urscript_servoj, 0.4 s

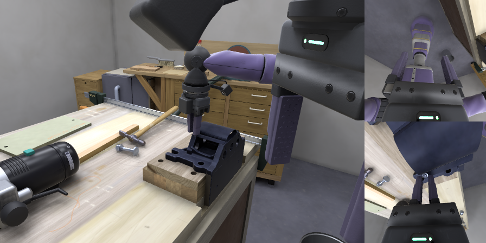R joints 14 76 -2 71 74 -95 137, 274 -491 1041, 0 0 -100, -42 91 0, 11. L joints 103 11 -71 88 -80 112 -100, 328 -14 1221, 0 0 -100, 0 -100 0, 68. Torso joints 479. Camera 442 103 1313, -21 -90 -38, -98 21 3
servoj([0.2493, 1.3302, -0.0380, 1.2344, 1.2867, -1.6540, 2.3847]) # right
rq_move(212) # right
servoj([1.7959, 0.2006, -1.2312, 1.5361, -1.3886, 1.9478, -1.7398]) # left
rq_move(0) # left
set_torso([0.479])

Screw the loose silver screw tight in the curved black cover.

servoj([0.1868, 1.3943, -0.0760, 1.2695, 1.3801, -1.5894, 1.7363]) # right
rq_move(224) # right
servoj([1.7941, 0.2022, -1.2319, 1.5369, -1.3898, 1.9467, -1.7409]) # left
